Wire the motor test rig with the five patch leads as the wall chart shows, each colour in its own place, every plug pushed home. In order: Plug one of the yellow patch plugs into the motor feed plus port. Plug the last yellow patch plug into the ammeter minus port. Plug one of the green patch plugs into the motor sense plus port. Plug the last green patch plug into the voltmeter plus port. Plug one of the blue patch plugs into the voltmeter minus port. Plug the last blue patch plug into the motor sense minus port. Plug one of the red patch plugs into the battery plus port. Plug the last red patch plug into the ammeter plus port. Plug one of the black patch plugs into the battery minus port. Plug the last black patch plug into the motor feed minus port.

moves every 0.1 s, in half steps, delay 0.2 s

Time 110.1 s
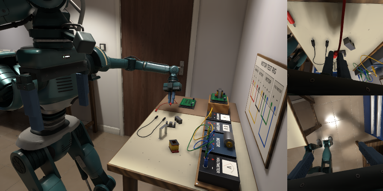C519 R461539331499600500465500406110e394509308 L545600511491585448582477448010e477546551

L533454456520544449500
L537460456520544449500
L542468453520542449500
L546472452520542449500
L552476451520542449500
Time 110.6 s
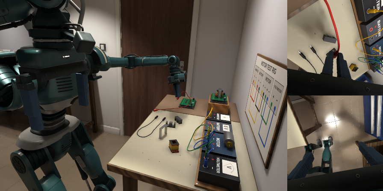C519 R461538331499600500465500406110e394509308 L554586499516593467537463415010e478544550

L559482450520542449500e522504482
L566488446520542449500e527510475
L573486439520542449500e530516469
L569474428520536451500e539518459
L558450414518528459500
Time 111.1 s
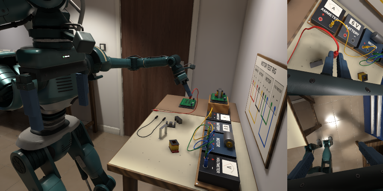C519 R461538331499600500465500406110e394509308 L569580485548583472483477404010e484546545

L550474420514514472500
L551540447506498489500
L544592474500488498500
L530606492500486502500
L516594501500490502500
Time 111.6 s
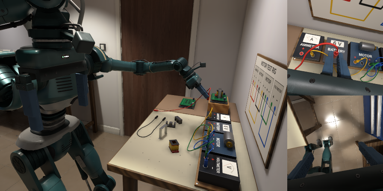C519 R461539331499600500465500406110e394509308 L586577465566570472461500408010e496552531

L507576504
L502550502
L500522502
L500506502
hold
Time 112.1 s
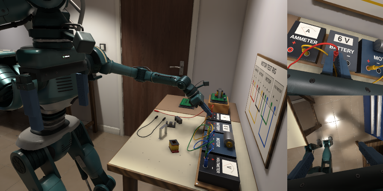C519 R461539331499600500465500406110e394509308 L591599464567571477467500406010e496560526

hold
hold
L498506502
L496514501
L498516502500500498500
L500514500
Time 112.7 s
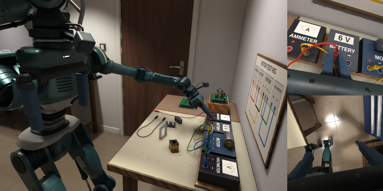C519 R461539331499600500465500406110e394509308 L590600464567571477467500405010e496561526

L500510500
L498510500
L500510500
L500508500
L500508500
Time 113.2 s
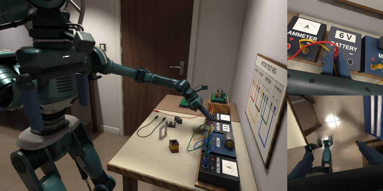C519 R461539331499600500465500406110e394509308 L590603465567570477467500405010e495562526

L500510500
hold
L500508500
L500508500500500502500
hold
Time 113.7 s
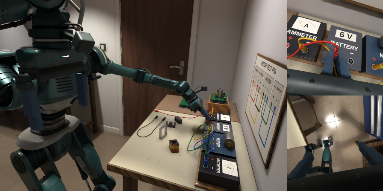C519 R461539331499600500465500406110e394509308 L590605465568570477467500405010e495563526

hold
L500514500
L500522500
L500526500
L500528500
L500530500e503502494
L500530500
